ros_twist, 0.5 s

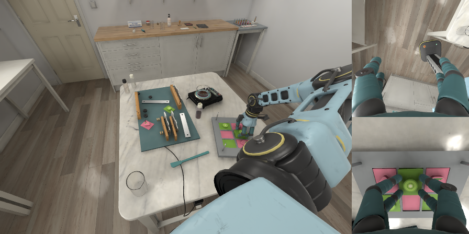R 216 -650 47, 0 0 -100, -70 71 0, 32, tips 19 -24 131, 19 24 131, -19 24 131, -19 -24 131. L 358 370 475, 0 0 -100, -19 -98 0, 112, tips 19 66 131, 19 -66 131, -19 -66 131, -19 66 131. Base. Head -43 46. Camera 111 -56 654, 51 -48 -71, -68 -73 0

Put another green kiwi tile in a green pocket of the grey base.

right_twist: {linear: {x: -0.001, y: 0.004, z: -0.004}, angular: {x: 0.00, y: 0.00, z: 0.00}}
right_gripper: {position: 0.017}
right_thumb: {thumb_x: 0.000, thumb_y: 0.000, thumb_z: 0.000}
right_index: {index_x: 0.000, index_y: 0.000, index_z: 0.000}
right_middle: {middle_x: 0.000, middle_y: 0.000, middle_z: 0.000}
right_ring: {ring_x: 0.000, ring_y: 0.000, ring_z: 0.000}
left_twist: {linear: {x: 0.000, y: 0.000, z: 0.000}, angular: {x: 0.00, y: 0.00, z: 0.00}}
left_gripper: {position: 0.112}
left_thumb: {thumb_x: 0.000, thumb_y: 0.000, thumb_z: 0.000}
left_index: {index_x: 0.000, index_y: 0.000, index_z: 0.000}
left_middle: {middle_x: 0.000, middle_y: 0.000, middle_z: 0.000}
left_ring: {ring_x: 0.000, ring_y: 0.000, ring_z: 0.000}
cmd_vel: {linear: {x: 0.000, y: 0.000}, angular: {z: 0.000}}
head: {pan: 0.00, tilt: 0.00}
